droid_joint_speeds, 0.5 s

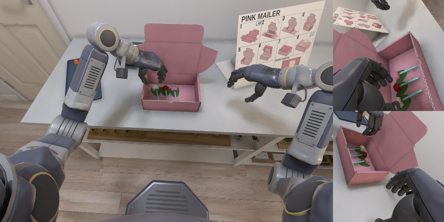R joints 50 37 -28 110 63 -101 -31, 458 -234 148, 15 14 -98, 69 70 21, 62, tips 15 9 124, 21 86 125, 4 85 125, -13 86 122, -27 88 109. L joints 25 51 -40 91 61 -93 -38, 516 77 125, 12 -1 -99, -29 96 -4, 38, tips 15 -20 125, 21 -73 125, 4 -73 126, -13 -74 122, -27 -76 109. Torso joints 477. Base. Camera 102 4 564, 53 3 -85, 5 -100 0

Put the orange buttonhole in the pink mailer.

[0.00, 0.00, 0.00, 0.00, 0.00, 0.00, 0.00, 0.35, 0.000, 0.000, 0.000, 0.000, 0.000, 0.000, 0.000, 0.000, 0.000, 0.000, 0.000, 0.000, 0.000, 0.000, 0.000, 0.44, -0.16, 0.21, 0.12, -0.09, -0.17, 0.21, 0.60, 0.000, 0.000, 0.000, 0.000, 0.000, 0.000, 0.000, 0.000, 0.000, 0.000, 0.000, 0.000, 0.000, 0.000, 0.000, 0.000, 0.000, 0.000, 0.000]
